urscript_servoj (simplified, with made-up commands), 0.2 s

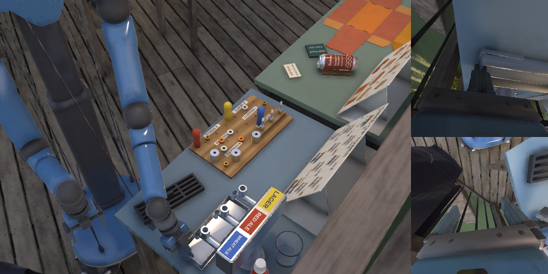R joints -7 9 104 0 -113 7, 478 -165 150, 0 0 -100, 0 100 0, 94. L joints -18 35 36 -23 -48 48, 685 82 27, 48 15 -87, -30 96 0, 3. Torso joints 833. Base. Camera 1244 -154 1341, -56 33 -76, 54 84 -4
right: servoj([-0.1269, 0.1587, 1.8117, -0.0001, -1.9704, 0.1270])
right: rq_move(0)
left: servoj([-0.3221, 0.6063, 0.6345, -0.4010, -0.8461, 0.8300])
left: rq_move(247)
set_torso([0.833])
set_base([0.000, 0.000, 0.0000])

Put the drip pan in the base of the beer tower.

left: servoj([-0.3253, 0.6094, 0.6316, -0.4098, -0.8547, 0.8340])
left: rq_move(219)
set_base([0.000, 0.000, -0.0001])
